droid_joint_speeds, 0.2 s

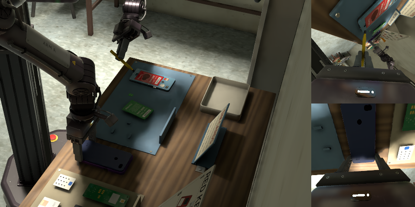R joints 68 106 -126 127 -37 -25 -62, 155 -389 802, -1 1 -100, -38 -93 0, 71. L joints -3 40 -36 106 -62 9 -47, 240 -6 852, -21 -90 -38, 55 -43 71, 8. Torso joints 780. Base. Camera 292 -1293 1741, 5 76 -65, 100 -3 4

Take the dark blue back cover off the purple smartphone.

[-0.01, 0.02, -0.01, 0.00, 0.02, 0.00, -0.01, 0.16, 0.00, 0.00, 0.00, 0.00, 0.00, 0.00, 0.00, 1.00, -0.001, 0.000, 0.000, 0.00]
